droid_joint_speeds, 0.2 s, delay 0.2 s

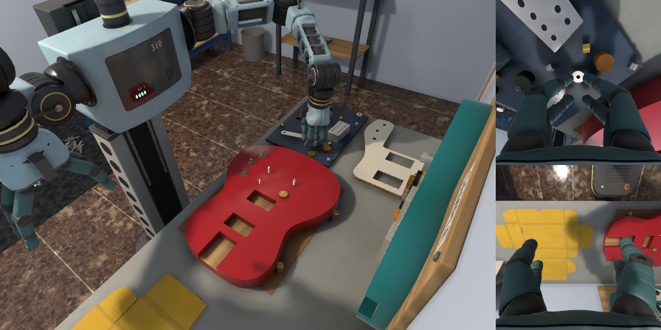R joints 0 108 28 113 -61 107 122, 354 -360 321, 0 0 -100, 0 100 0, 112, tips 19 -66 131, 19 66 131, -19 66 131, -19 -66 131. L joints 91 62 -108 104 -88 74 -7, 445 275 31, -7 -6 -100, 66 -75 0, 12, tips 19 14 132, 19 -15 132, -19 -15 131, -19 14 131. Torso joints 679. Base. Camera 777 -415 684, -47 53 -71, 80 60 -7

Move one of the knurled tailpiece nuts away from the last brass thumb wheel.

[0.00, 0.00, 0.00, 0.00, 0.00, 0.00, 0.00, 0.00, 0.000, 0.000, 0.000, 0.000, 0.000, 0.000, 0.000, 0.000, 0.000, 0.000, 0.000, 0.000, 0.00, 0.00, 0.00, 0.00, 0.00, 0.00, 0.00, 0.90, 0.000, 0.000, 0.000, 0.000, 0.000, 0.000, 0.000, 0.015, 0.000, 0.000, -0.019, 0.000, 0.000, 0.000, 0.000, 0.00]
